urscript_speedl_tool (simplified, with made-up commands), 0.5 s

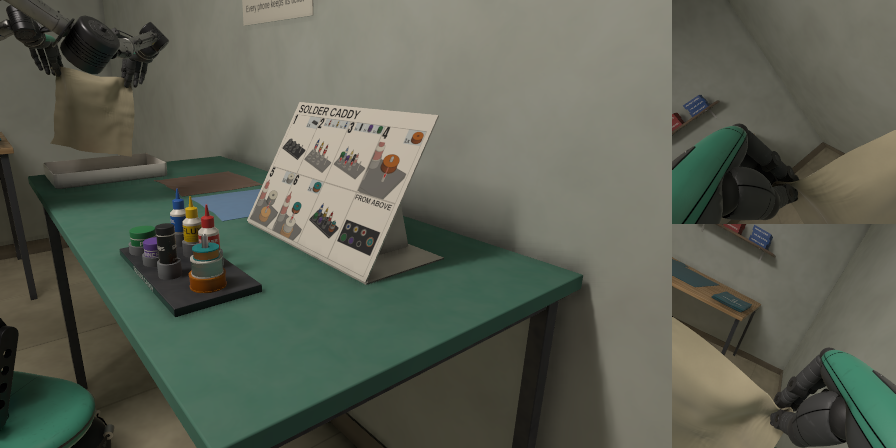R -660 38 1573, -40 89 21, -50 -41 76, 0, tips 15 42 124, 22 49 125, 6 49 126, -13 47 121, -27 49 110. L -824 2 1489, -7 87 49, 30 48 -82, 0, tips 15 -43 125, 22 -52 126, 4 -44 123, -12 -47 122, -27 -49 110. Base. Camera 334, 0 30 95, 100 0 0

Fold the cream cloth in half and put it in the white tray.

right: speedl(in_tool([-0.011, 0.024, -0.023, -0.11, -0.24, -0.13]), a=5)
right: rq_move(255)
right: set_thumb([0.000, 0.000, 0.000])
right: set_index([0.000, 0.000, 0.000])
right: set_middle([0.000, 0.000, 0.000])
right: set_ring([0.000, 0.000, 0.000])
right: set_little([0.000, 0.000, 0.000])
left: speedl(in_tool([-0.002, 0.029, 0.018, -0.03, -0.15, -0.14]), a=5)
left: rq_move(255)
left: set_thumb([0.000, 0.000, 0.000])
left: set_index([0.000, 0.000, 0.000])
left: set_middle([0.000, 0.000, 0.000])
left: set_ring([0.000, 0.000, 0.000])
left: set_little([0.000, 0.000, 0.000])
set_base([0.000, 0.000, 0.000])
